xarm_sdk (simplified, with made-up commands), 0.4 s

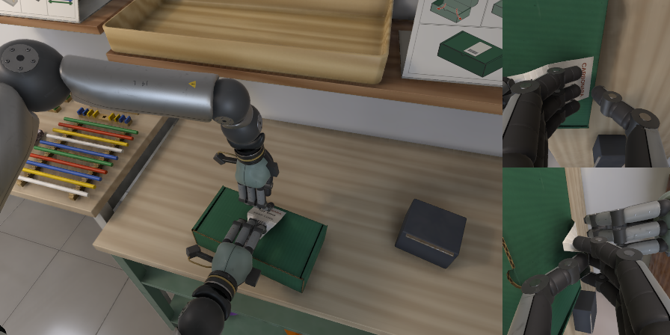R 506 36 126, 97 10 -23, 23 -1 97, 0, tips 0 -6 144, 23 -4 143, 0 6 147, -23 -2 143. L 594 51 129, 8 -13 -99, 100 1 8, 12, tips 0 15 145, 23 -14 146, 0 -14 146, -23 -14 147. Base. Camera 179 -173 763, 57 35 -75, 46 -88 -6
right.set_servo_cartesian([505.9, 36.0, 126.3, 103.4, -2.0, 95.5])
right.set_gripper_position(0)
right.move_thumb(0.0, -6.0, 143.5)
right.move_index(23.0, -4.4, 142.9)
right.move_middle(0.0, 6.4, 147.3)
right.move_ring(-23.0, -1.9, 142.7)
left.set_servo_cartesian([593.7, 50.9, 128.7, 175.3, 7.4, 89.9])
left.set_gripper_position(78)
left.move_thumb(0.0, 15.4, 144.6)
left.move_index(23.0, -14.0, 146.4)
left.move_middle(0.0, -14.0, 146.5)
left.move_ring(-23.0, -13.9, 146.7)
base.move(0.0, 0.0, 0.0)

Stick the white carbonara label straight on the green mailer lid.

right.set_servo_cartesian([497.2, 35.4, 110.7, 103.4, -2.0, 95.1])
right.move_thumb(0.0, 3.2, 139.2)
right.move_index(23.0, -4.8, 142.7)
right.move_middle(0.0, -9.1, 139.9)
right.move_ring(-23.0, -1.9, 142.6)
left.set_servo_cartesian([588.7, 24.2, 95.7, 174.9, 6.7, 89.5])
left.set_gripper_position(82)
left.move_thumb(0.0, 15.9, 145.0)
left.move_index(23.0, -13.8, 146.6)
left.move_middle(0.0, -13.8, 146.7)
left.move_ring(-23.0, -13.7, 146.8)
base.move(0.1, 0.0, 0.0)
